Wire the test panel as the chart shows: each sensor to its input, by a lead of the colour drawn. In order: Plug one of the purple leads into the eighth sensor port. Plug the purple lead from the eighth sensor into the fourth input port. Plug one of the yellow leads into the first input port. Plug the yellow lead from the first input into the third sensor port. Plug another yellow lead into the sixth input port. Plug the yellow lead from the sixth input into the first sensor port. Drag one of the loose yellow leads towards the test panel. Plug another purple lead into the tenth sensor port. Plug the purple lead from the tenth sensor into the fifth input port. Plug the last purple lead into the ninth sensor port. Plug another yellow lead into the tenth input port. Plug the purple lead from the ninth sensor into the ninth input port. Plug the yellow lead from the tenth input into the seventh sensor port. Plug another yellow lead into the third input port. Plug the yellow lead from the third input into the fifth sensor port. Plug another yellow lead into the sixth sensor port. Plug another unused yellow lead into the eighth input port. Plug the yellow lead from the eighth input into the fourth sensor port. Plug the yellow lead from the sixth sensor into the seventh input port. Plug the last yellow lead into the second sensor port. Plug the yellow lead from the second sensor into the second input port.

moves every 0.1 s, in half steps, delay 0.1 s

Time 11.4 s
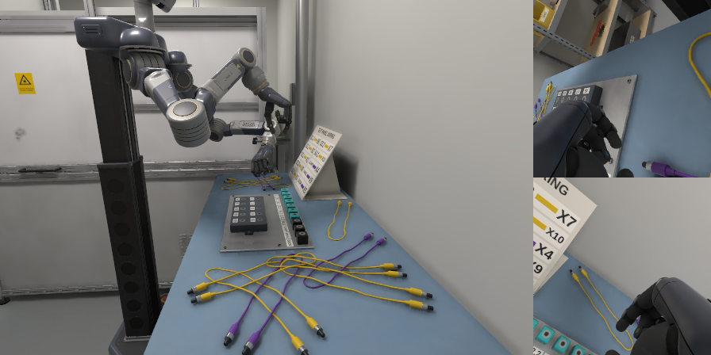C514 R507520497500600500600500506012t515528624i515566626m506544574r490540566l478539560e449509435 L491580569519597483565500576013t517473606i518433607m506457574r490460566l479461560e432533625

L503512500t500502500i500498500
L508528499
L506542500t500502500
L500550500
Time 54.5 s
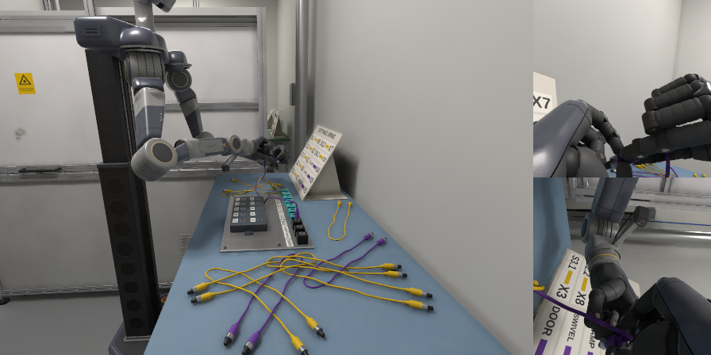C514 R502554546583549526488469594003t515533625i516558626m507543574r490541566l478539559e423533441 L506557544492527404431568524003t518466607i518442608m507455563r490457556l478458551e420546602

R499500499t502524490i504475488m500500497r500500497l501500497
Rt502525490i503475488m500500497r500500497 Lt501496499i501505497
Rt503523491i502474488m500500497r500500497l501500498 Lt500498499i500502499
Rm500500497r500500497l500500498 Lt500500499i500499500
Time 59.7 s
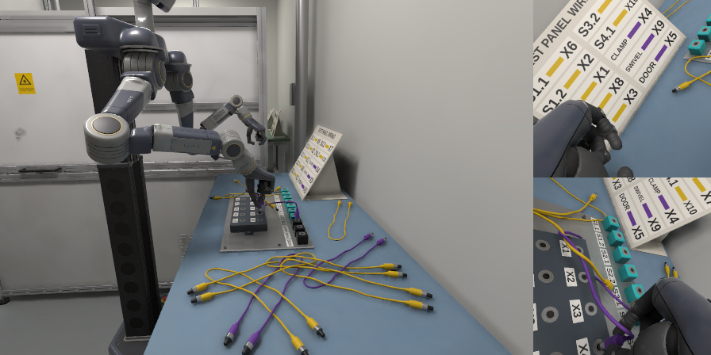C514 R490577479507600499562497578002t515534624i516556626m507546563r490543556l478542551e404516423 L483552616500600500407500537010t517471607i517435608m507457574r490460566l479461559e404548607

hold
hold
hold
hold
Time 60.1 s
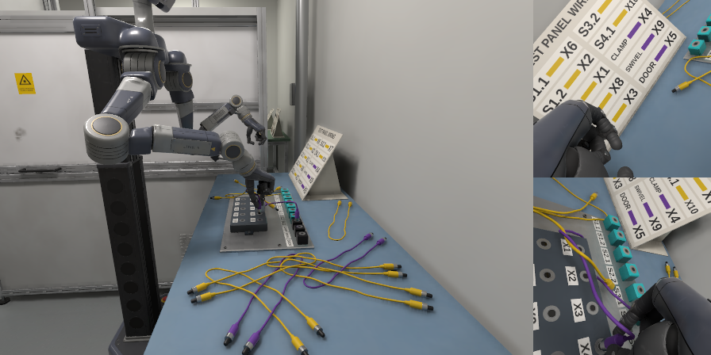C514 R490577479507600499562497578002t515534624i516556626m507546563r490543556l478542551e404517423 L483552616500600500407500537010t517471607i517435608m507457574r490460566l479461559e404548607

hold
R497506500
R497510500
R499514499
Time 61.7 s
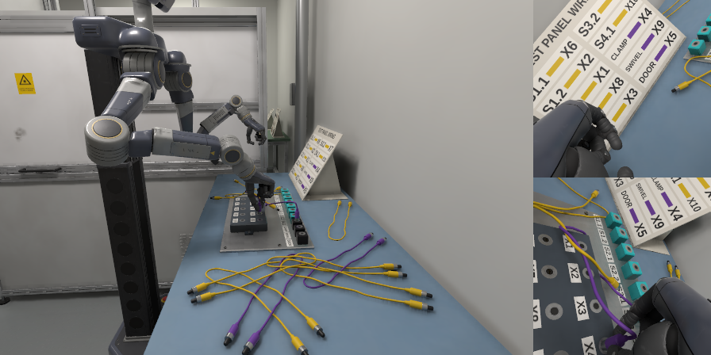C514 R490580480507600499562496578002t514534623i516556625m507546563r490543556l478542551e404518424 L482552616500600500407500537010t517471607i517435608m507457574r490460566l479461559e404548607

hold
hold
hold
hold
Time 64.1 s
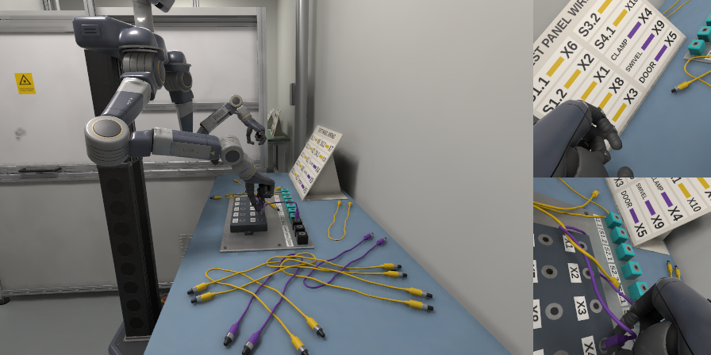C514 R490580480507600499562496578002t514534623i516556625m507546563r490543556l478542551e404518424 L482552616500600500407500537010t517471607i517435608m507457574r490460566l479461559e404548607

hold
hold
hold
hold
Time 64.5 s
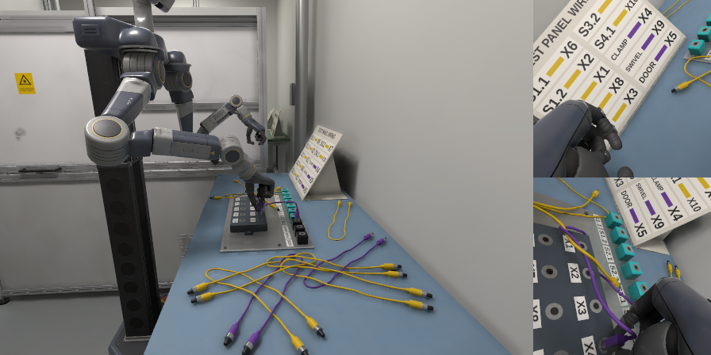C514 R490580480507600499562496578002t514534623i516556625m507546563r490543556l478542551e404518424 L482552616500600500407500537010t517471607i517435608m507457574r490460566l479461559e404548607

hold
hold
hold
hold
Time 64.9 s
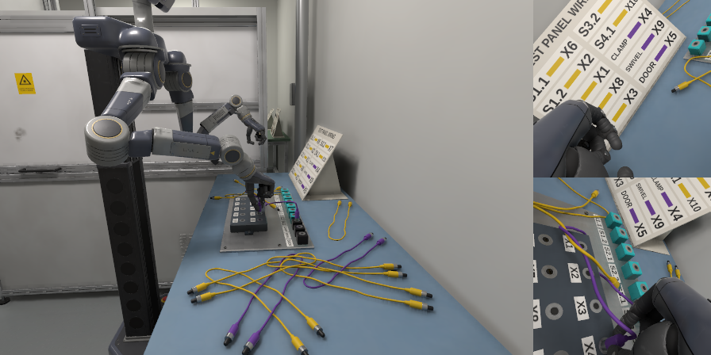C514 R490580480507600499562496578002t514534623i516556625m507546563r490543556l478542551e404518424 L482552616500600500407500537010t517471607i517435608m507457574r490460566l479461559e404548607

hold
hold
hold
hold
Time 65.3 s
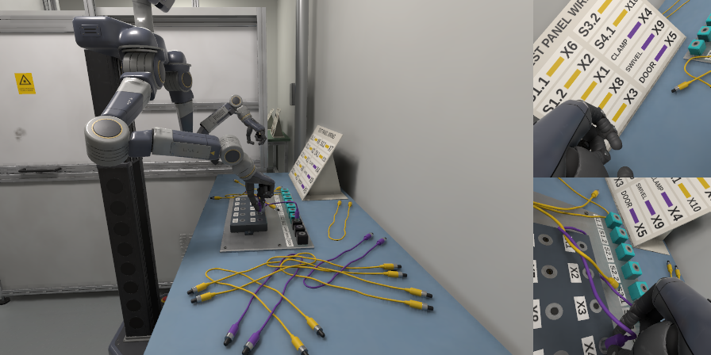C514 R490580480507600499562496578002t514534623i516556625m507546563r490543556l478542551e404518424 L482552616500600500407500537010t517471607i517435608m507457574r490460566l479461559e404548607

hold
hold
hold
hold
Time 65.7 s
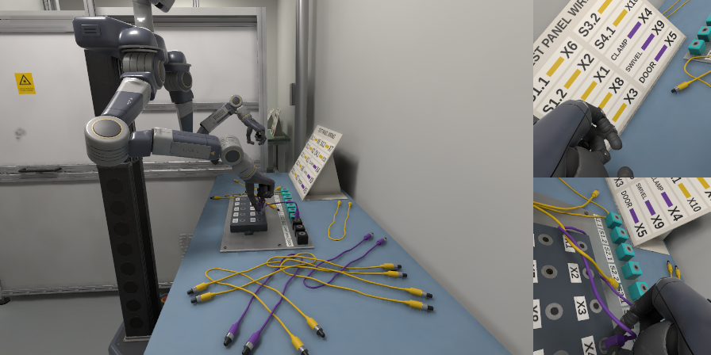C514 R490580480507600499562496578002t514534623i516556625m507546563r490543556l478542551e404518424 L482552616500600500407500537010t517471607i517435608m507457574r490460566l479461559e404548607

hold
hold
hold
hold
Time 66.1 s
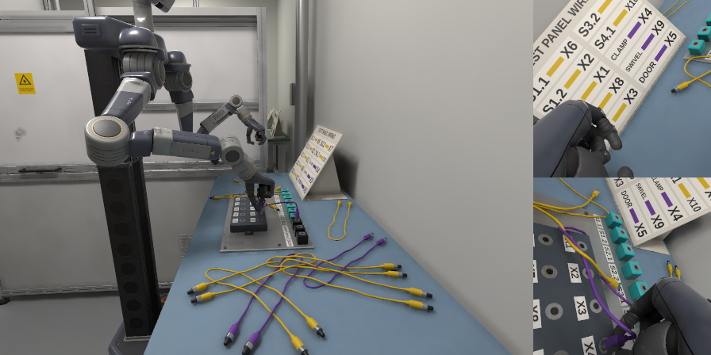C514 R490580480507600499562496578002t514534623i516556625m507546563r490543556l478542551e404518424 L482552616500600500407500537010t517471607i517435608m507457574r490460566l479461559e404548607

hold
hold
hold
hold
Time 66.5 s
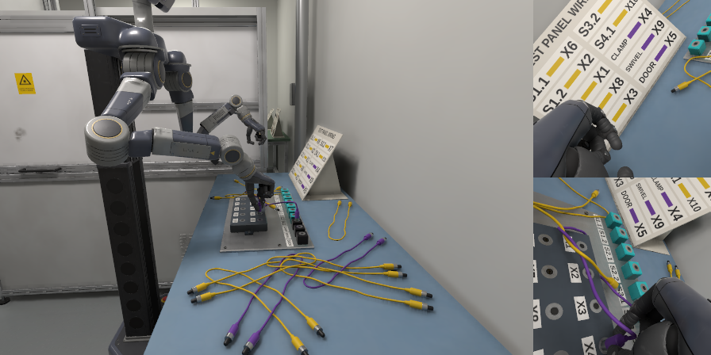C514 R490580480507600499562496578002t514534623i516556625m507546563r490543556l478542551e404518424 L482552616500600500407500537010t517471607i517435608m507457574r490460566l479461559e404548607

hold
hold
hold
hold
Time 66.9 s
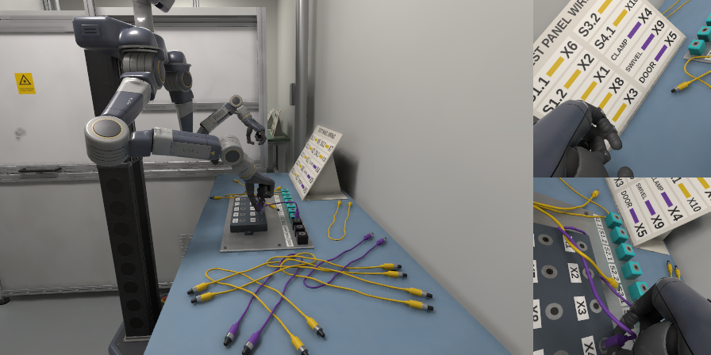C514 R490580480507600499562496578002t514534623i516556625m507546563r490543556l478542551e404518424 L482552616500600500407500537010t517471607i517435608m507457574r490460566l479461559e404548607

hold
hold
hold
hold
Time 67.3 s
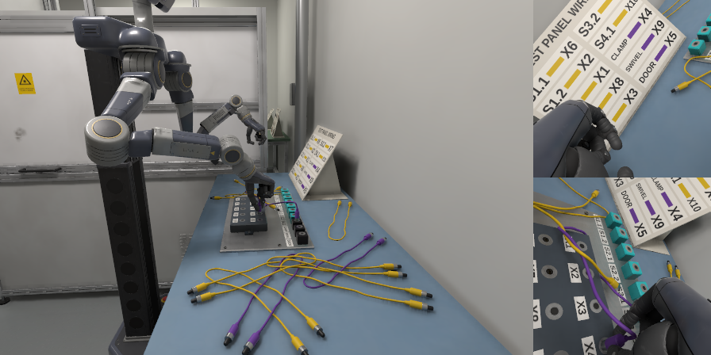C514 R490580480507600499562496578002t514534623i516556625m507546563r490543556l478542551e404518424 L482552616500600500407500537010t517471607i517435608m507457574r490460566l479461559e404548607

hold
hold
hold
hold
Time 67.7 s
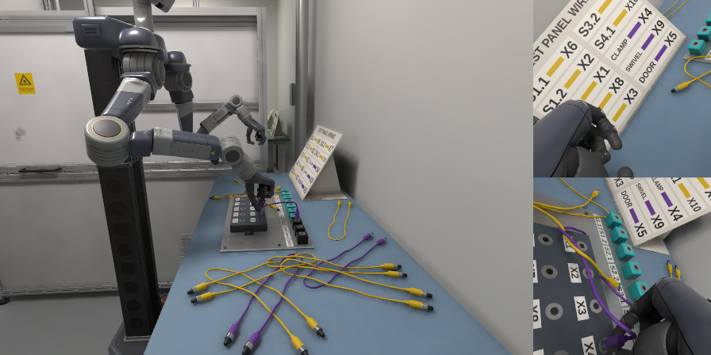C514 R490580480507600499562496578002t514534623i516556625m507546563r490543556l478542551e404518424 L482552616500600500407500537010t517471607i517435608m507457574r490460566l479461559e404548607

hold
hold
hold
hold
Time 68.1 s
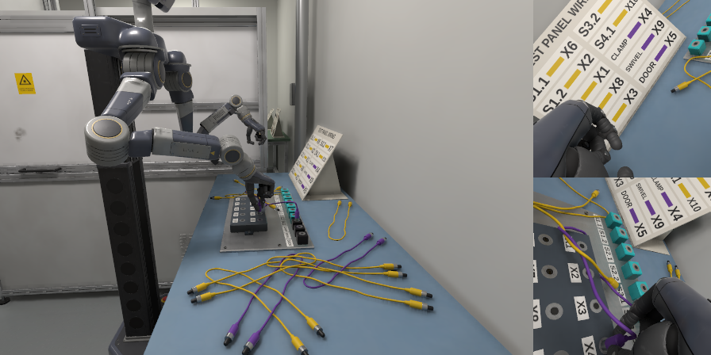C514 R490580480507600499562496578002t514534623i516556625m507546563r490543556l478542551e404518424 L482552616500600500407500537010t517471607i517435608m507457574r490460566l479461559e404548607

hold
hold
hold
hold
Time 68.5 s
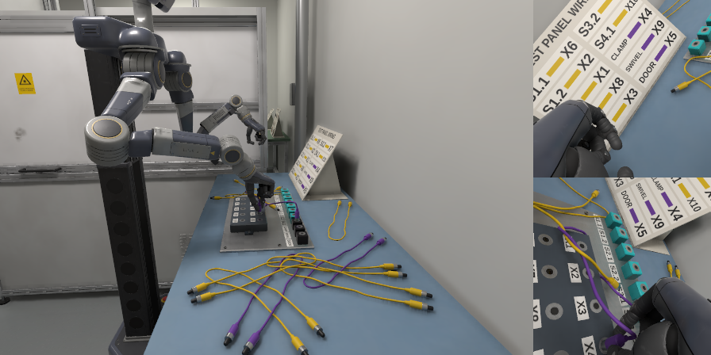C514 R490580480507600499562496578002t514534623i516556625m507546563r490543556l478542551e404518424 L482552616500600500407500537010t517471607i517435608m507457574r490460566l479461559e404548607

hold
hold
hold
hold
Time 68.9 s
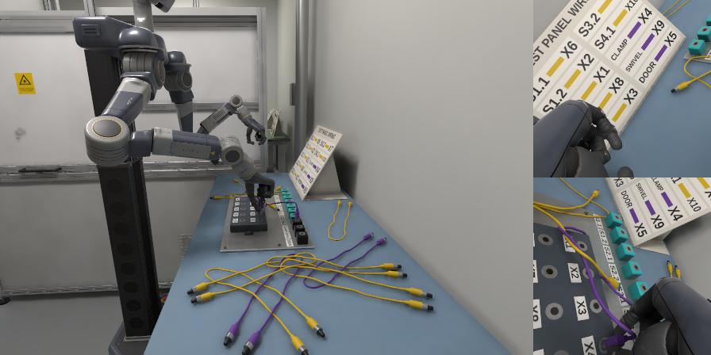C514 R490580480507600499562496578002t514534623i516556625m507546563r490543556l478542551e404518424 L482552616500600500407500537010t517471607i517435608m507457574r490460566l479461559e404548607

hold
hold
hold
hold
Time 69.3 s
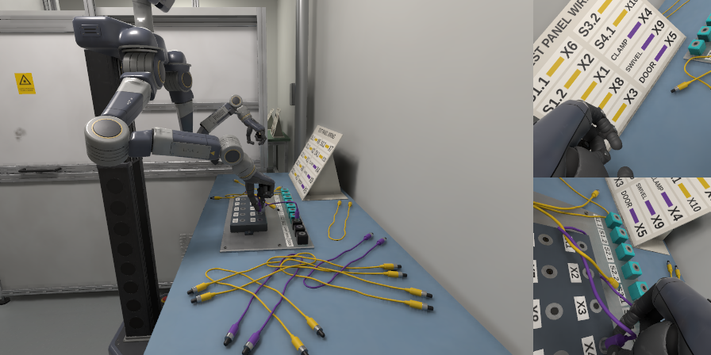C514 R490580480507600499562496578002t514534623i516556625m507546563r490543556l478542551e404518424 L482552616500600500407500537010t517471607i517435608m507457574r490460566l479461559e404548607

hold
hold
hold
hold
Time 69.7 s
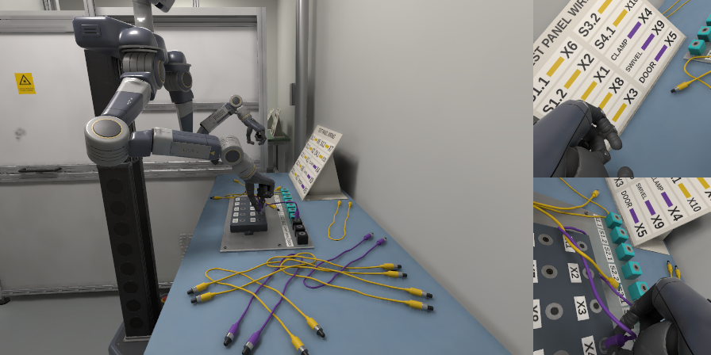C514 R490580480507600499562496578002t514534623i516556625m507546563r490543556l478542551e404518424 L482552616500600500407500537010t517471607i517435608m507457574r490460566l479461559e404548607

hold
hold
hold
hold
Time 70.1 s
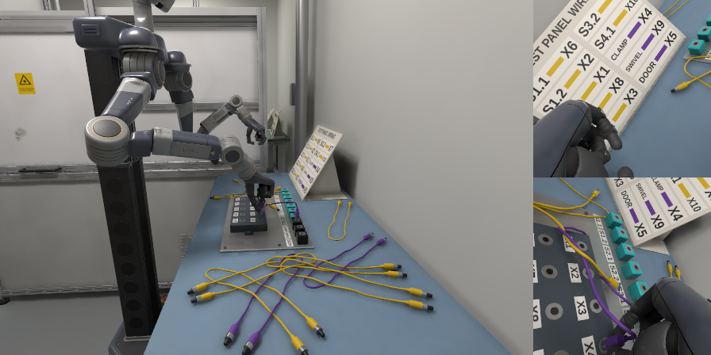C514 R490580480507600499562496578002t514534623i516556625m507546563r490543556l478542551e404518424 L482552616500600500407500537010t517471607i517435608m507457574r490460566l479461559e404548607

hold
hold
hold
hold
